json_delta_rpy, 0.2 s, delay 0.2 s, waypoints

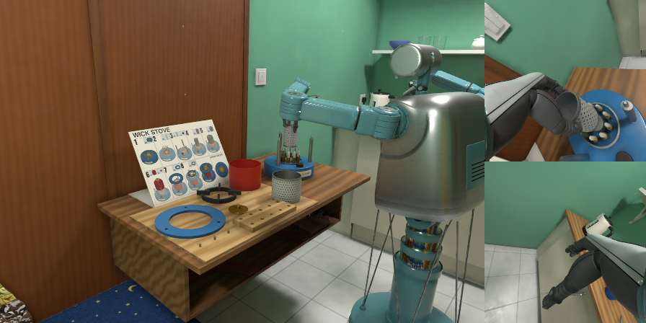R 424 -521 283, 0 0 -100, 88 -48 0, 96, tips 15 -12 123, 21 106 124, 4 106 125. L 603 154 226, 0 0 -100, -95 32 0, 59, tips 15 -8 124, 21 -82 125, 4 -82 125. Base. Camera -561 1283 538, 77 -56 -29, -58 -81 2

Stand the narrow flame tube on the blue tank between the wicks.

{"right": {"position": {"x": -0.6, "y": -0.6, "z": 0.2}, "rotation": {"roll": 0.0, "pitch": -0.1, "yaw": 0.0}}, "left": {"position": {"x": 0.6, "y": -0.6, "z": -5.5}, "rotation": {"roll": -0.1, "pitch": -0.1, "yaw": 0.0}, "grip": 0.47, "thumb": {"thumb_x": 0.8, "thumb_y": -18.8, "thumb_z": -1.5}, "index": {"index_x": -0.2, "index_y": 12.4, "index_z": -1.2}, "middle": {"middle_x": 0.4, "middle_y": 6.3, "middle_z": -1.0}}}
